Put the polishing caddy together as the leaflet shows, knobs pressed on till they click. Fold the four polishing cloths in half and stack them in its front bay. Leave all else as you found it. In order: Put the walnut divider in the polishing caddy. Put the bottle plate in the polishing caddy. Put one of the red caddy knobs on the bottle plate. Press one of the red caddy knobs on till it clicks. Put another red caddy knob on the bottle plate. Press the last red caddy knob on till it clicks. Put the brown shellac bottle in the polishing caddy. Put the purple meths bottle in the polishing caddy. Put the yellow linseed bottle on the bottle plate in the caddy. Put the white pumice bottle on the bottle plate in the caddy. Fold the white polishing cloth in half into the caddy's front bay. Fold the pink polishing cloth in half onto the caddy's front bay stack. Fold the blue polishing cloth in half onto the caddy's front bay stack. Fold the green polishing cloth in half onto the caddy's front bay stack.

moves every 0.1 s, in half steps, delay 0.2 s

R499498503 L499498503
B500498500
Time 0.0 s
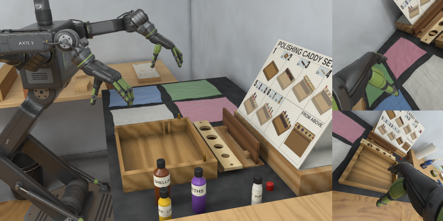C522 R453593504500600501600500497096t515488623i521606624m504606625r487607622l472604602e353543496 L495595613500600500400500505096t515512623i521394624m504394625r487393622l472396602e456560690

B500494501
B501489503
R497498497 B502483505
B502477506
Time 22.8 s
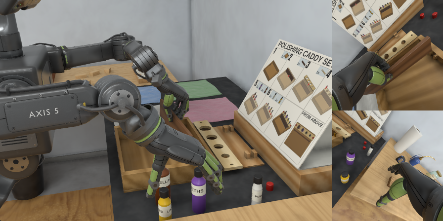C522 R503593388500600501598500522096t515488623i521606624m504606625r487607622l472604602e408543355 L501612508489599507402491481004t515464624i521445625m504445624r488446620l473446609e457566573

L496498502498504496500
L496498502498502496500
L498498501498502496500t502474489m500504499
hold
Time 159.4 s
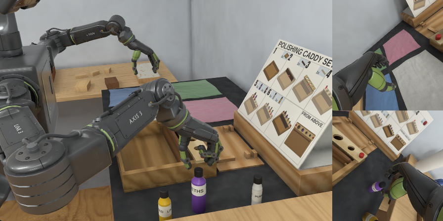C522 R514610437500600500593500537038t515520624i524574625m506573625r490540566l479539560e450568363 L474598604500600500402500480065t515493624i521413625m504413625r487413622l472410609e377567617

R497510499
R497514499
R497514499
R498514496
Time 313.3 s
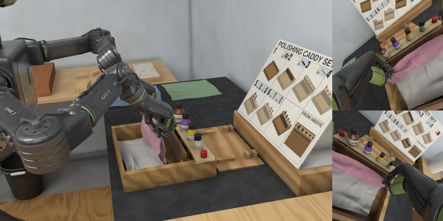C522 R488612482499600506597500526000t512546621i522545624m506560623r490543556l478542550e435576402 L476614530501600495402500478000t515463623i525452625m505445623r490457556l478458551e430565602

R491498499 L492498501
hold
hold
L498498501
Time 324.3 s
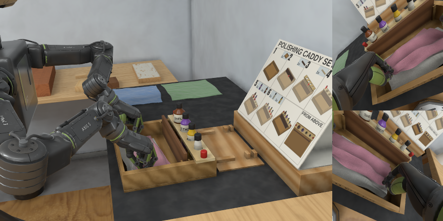C522 R473637478499600506597500526000t512546621i522545624m506560623r490543556l478542550e426583396 L462635526501600494402500478000t515463623i525452625m505445623r490457556l478458551e430577600

L496498502
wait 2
Rt504505498i499494498r500500501l500500501 L498498501t502488495i496509496m500502499r500500501
Rt504496501i501504501m500501501r501498503 Lt501496498i498499499m501498500r500501504l501502503
Rt503487503i502517503m500503502r500498506l501498505 Lt500505501i499489501m501493502r500502508l501502506
Rt503484503i501516501m500504502r500498509l501498508 Lt500508502i499482502m501492502r500501505l501502507
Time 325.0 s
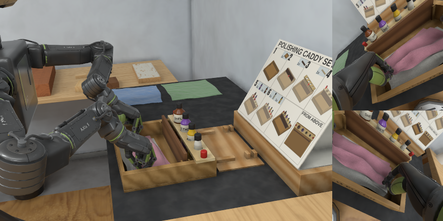C522 R472637478498600506597500526000t512546621i523545624m506560623r490542556l478542551e426582395 L462635526501600494402500478000t515463623i526452625m505445623r490457556l478458551e430577600

Rt502487503i502515501 Lt500509502i499485500m500493502
Ri499507500 Lt500505501i499493499m500497501r500500502l500501503
Li500499499
Lr500500502
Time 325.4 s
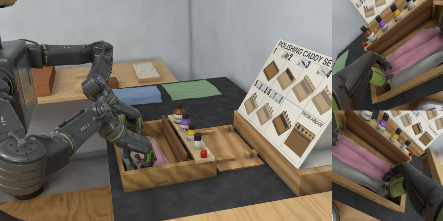C522 R472637478498600506597500526017t515531624i525563626m506564625r490540565l478539559e426582395 L462635526501600494402500478020t515470624i524435626m506436625r490459562l479461558e430577600

Lr500500502
hold
R496498502 L496498502r500501501
Ri500501499 L494500501
R494498501 L491500499
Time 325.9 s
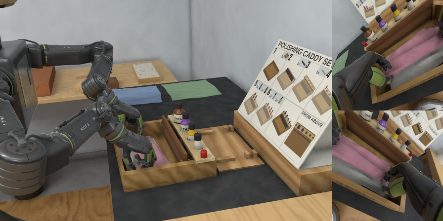C522 R472637478498600506597500526020t515530624i523564626m506565625r490540566l478540559e426582395 L462635526501600494402500478021t515471624i524435625m506436626r490459566l479461559e430577600

R491498499m501500501 L488500498
R491498499i501500500 L487500499
R491498499 L487500499
R491498499i500500501 L488498498
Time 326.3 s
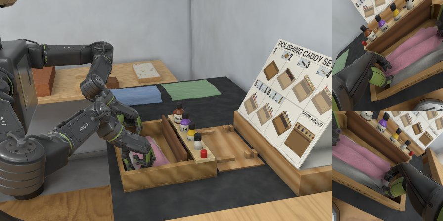C522 R471637478499600506597500526020t515530624i524565625m507565626r490540566l478540559e425582395 L460636526501600494402500478021t515471624i524435625m506436626r490460566l479461559e430578599

R491498499m499500499 L488498498
L491498499
R496498502 L494498501
R496498502 L494498501
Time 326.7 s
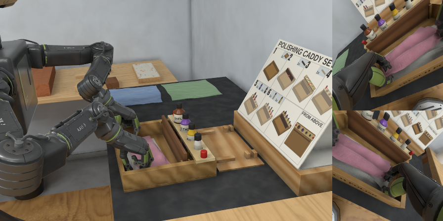C522 R470637477498600506597500526020t515530624i524565626m506565625r490540566l478540559e425582394 L458636525501600494402500478019t515469624i524435625m506436626r490460566l479461559e430578599

Rt499499500
Lt499503500
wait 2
R499494503t500493500i500505500m500505500 L499496503t499510501i500495500m500495500
R501492502t500492500 L503494503t499512501
R503490503t500492500 L503490503t499512501
R503488503t500493500 L503486503t499509500
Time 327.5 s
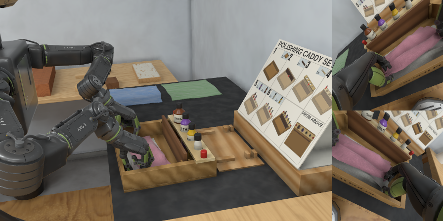C522 R471636478498600506597500526026t515527624i524568626m506568625r490540566l478540559e425582395 L459635525501600494403500478026t515473624i524432625m506432626r490460566l479461559e430577599

R503484503 L501482502t500507500
R503482501 L501480502
R501480502t500501500 L501478502t500503500
R501478502t500503500 L501474502t500498500
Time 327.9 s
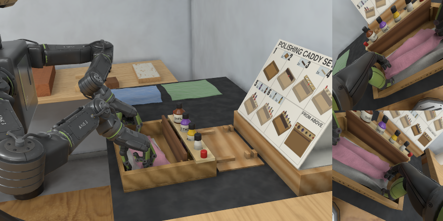C522 R472634478498600506597500526034t515521624i524570626m506570625r490540566l478540559e425581395 L460632525501600494402500478035t514481624i524430625m506431626r490460566l479461559e430576600

R500472504 L501468502t501495500
R499468503t500502500 L498466501t501495500
R498466501 L498466501t500496500
R498464501 L498466501t500498500
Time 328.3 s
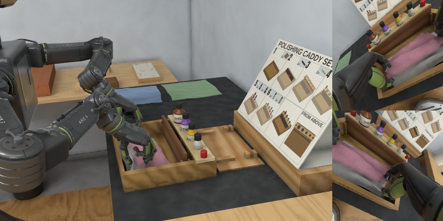C522 R472628478498600505597500526031t515523624i524570626m506570625r490540566l478540559e426580395 L460626526501600494402500478032t515478624i524430625m506431626r490460566l479461559e430572600

R496464502 L498466501
R496466502 L496466502
R499468503 L499468503
R499472503 L499472503
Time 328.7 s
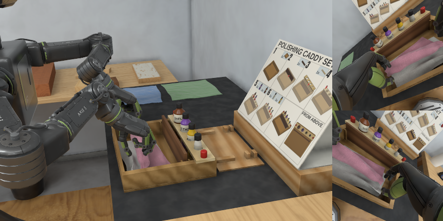C522 R472621478499600505597500526031t515524624i524570626m506570625r490540566l478540559e426578395 L460619526501600495402500478030t515476624i524430625m506431626r490460566l479461559e431568600

R497476503 L498476501e500494500
R496480502e499490498 L496480502e497498499
R498486501e498490496 L498486501
R498490501e499490498 L498492501
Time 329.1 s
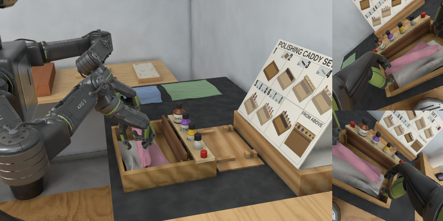C522 R472617478499600505597500526031t515524624i524570626m506570625r490540566l478540559e427577395 L460615526501600495402500478030t515476624i524430625m506431626r490460566l479461559e430566600

hold
L498496501
hold
hold
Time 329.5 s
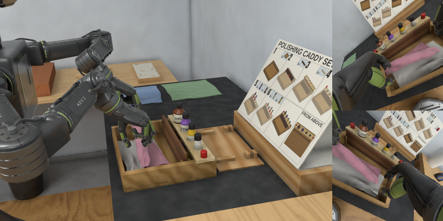C522 R472616478499600505597500526031t515524624i524570626m506570625r490540566l478540559e427575395 L460614526501600495402500478030t515476624i524430625m506431626r490460566l479461559e430566600

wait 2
Rt500499500i500502500m500499500
Rt500492502i499510502m500492496
Rt500479502i496523501m499481479
Rt500470500i495530499m500476460
Rt500473497i494524496m501484459
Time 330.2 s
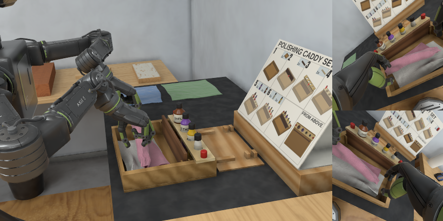C522 R472616478499600505597500526040t515515626i522581628m506559618r490540566l478540559e427575395 L460614526501600495402500478030t515476624i524430625m506431626r490460566l479461559e430566600

Ri495513497m501496476
Rm500498491
Rm500500495
hold
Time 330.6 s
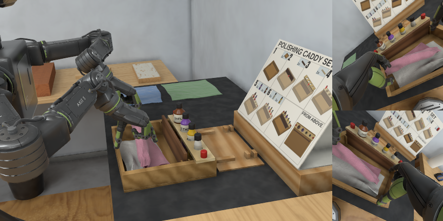C522 R472616478499600505597500526071t515489623i516606624m506544578r490540566l478540559e427575395 L460614526501600495402500478030t515476624i524430625m506431626r490460566l479461559e430566600

R499498503t500511501i499483501
hold
R500500504t500514501i500486501
R501502506t500512500i500488500
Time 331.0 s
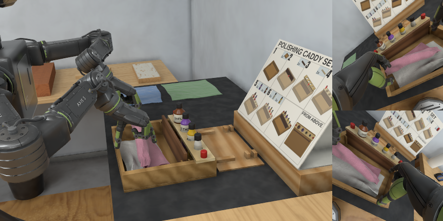C522 R472616478499600505597500526056t515497624i515591625m506544574r490540566l478540559e427575395 L460614526501600495402500478030t515476624i524430625m506431626r490460566l479461559e430566600

R502504506t500512500i500494500
R503506507t500510500i500496500
R504508509t500504500i500498500
R504508509t500503500
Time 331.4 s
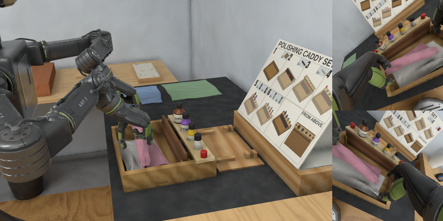C522 R473617479499600505597500526037t515511624i515582625m506544574r490540566l478540559e428576396 L460614526501600495402500478030t515476624i524430625m506431626r490460566l479461559e430566600

R505508511t500503500i501495500
R505510511t500502500i500499500
R506514513t500506499i500493499
R506514515t500500499i500501500
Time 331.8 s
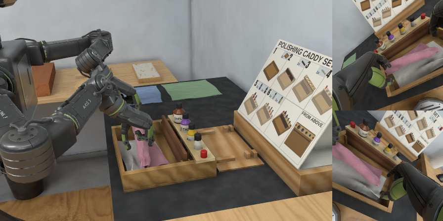C522 R474619481499600505597500526032t515514625i515578625m506544574r490540566l478540559e430577398 L460614526501600495402500478030t515476624i524430625m506431626r490460566l479461559e430566600

R508514514t500499500
R509516516
R506520515
R505522511
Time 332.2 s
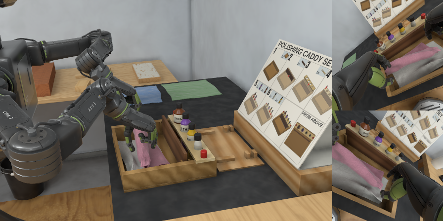C522 R476623484498600505597500526032t515515624i515579625m506544574r490540566l478540559e433580400 L460614526501600495402500478030t515476624i524430625m506431626r490460566l479461559e430566600

R503520507502500499500
R502520504
R499520503
R499518503
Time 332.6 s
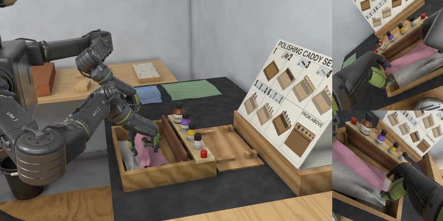C522 R478628486498600506597500526032t515514624i515579625m506544574r490540566l478540559e434582402 L460614526501600495402500478030t515476624i524430625m506431626r490460566l479461559e430566600

R496516502
R498514501
R498514501
R498514501
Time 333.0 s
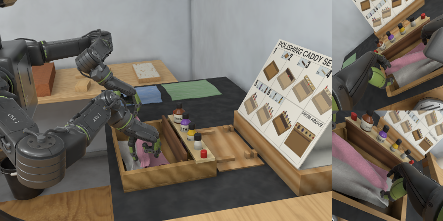C522 R478632486499600506597500526032t515514624i515579625m506544574r490540566l478540559e433584402 L460614525501600495402500478030t515476624i524430625m506431626r490460566l479461559e430566600

R497512503
R497510503
R498508501
R498506501
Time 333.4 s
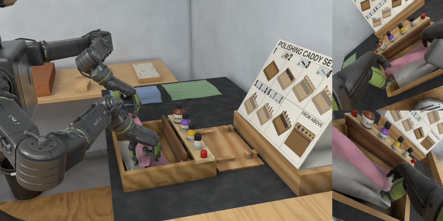C522 R478636486499600506597500526032t515514624i515579625m506544574r490540566l478540559e433585402 L460614525501600495402500478030t515476624i524430625m506431626r490460566l479461559e430566600

R498506501
R498506501
hold
R498500501
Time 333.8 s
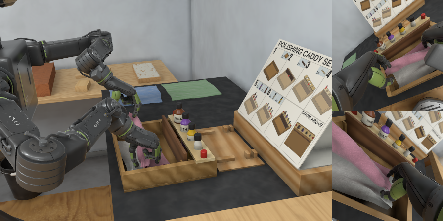C522 R478637486499600506597500526032t515514624i515579625m506544574r490540566l478540559e433586402 L460614526501600495402500478030t515476624i524430625m506431626r490460566l479461559e430566600

R498500501
hold
hold
hold
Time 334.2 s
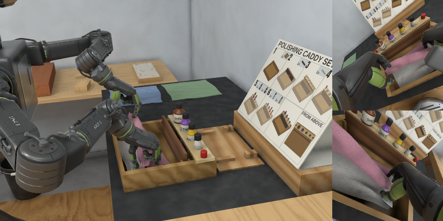C522 R478638486499600506597500526032t515514624i515579625m506544574r490540566l478540559e433586402 L460614526501600495402500478030t515476624i524430625m506431626r490460566l479461559e430566600

R497496503t500505500i500495500
R496496506
R494496507t500505500i500495500
Rt500504500i500495500
R495498504t500504500i500495500
R495498504t500504500i500495500
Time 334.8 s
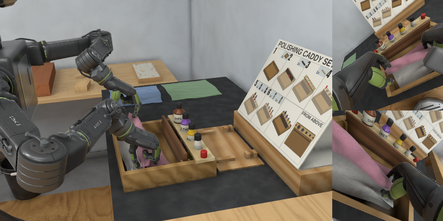C522 R477638486499600506597500526024t515519624i515574625m506544574r490540566l478540559e433586402 L460614526501600495402500478030t515476624i524430625m506431626r490460566l479461559e430566600

Rt500504500i500495500
Rt500504500i500495500
Rt500504500i500495500
Rt500504500i500495500
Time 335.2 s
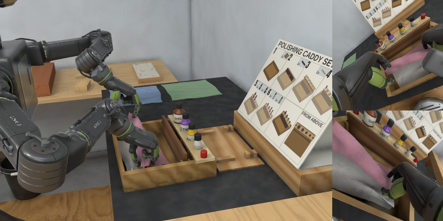C522 R477638487499600506597500526017t515524624i516568626m506544574r490540566l478540559e433587403 L460614526501600495402500478030t515476624i524430625m506431626r490460566l479461559e430566600

Rt500504500i500495500
Rt500505500i500494500
Rt500505500i501494500
Rt500505500i501494500
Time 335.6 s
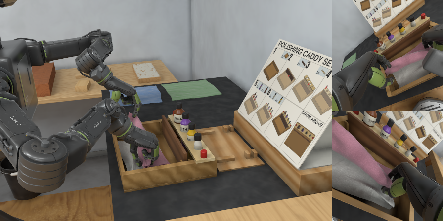C522 R477638487499600506597500526009t515529624i516561626m506544574r490540566l478540559e433587403 L460614526501600495402500478030t515476624i524430625m506431626r490460566l479461559e430566600

Rt500505500i501494500
Rt499505500i500494500
Rt500505500i501494499
Rt500505500i501493498
